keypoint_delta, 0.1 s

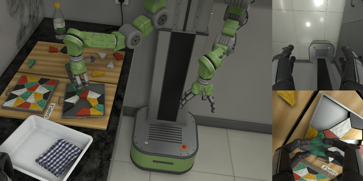R -212 921 1068, 0 100 1, 55 1 -84, 27, tips 19 -24 130, 18 19 130, -18 27 130, -18 -27 130. L 353 952 995, 0 100 0, -99 0 10, 126, tips 18 74 147, 18 -74 147, -18 -74 147, -18 74 147. Base. Camera 978, 4 66 75, 100 -7 0

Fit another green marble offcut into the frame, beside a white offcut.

R506500457498500477498500518t500503498i500495498m500496498r500505498 L500500500500500500500500501 B500500500
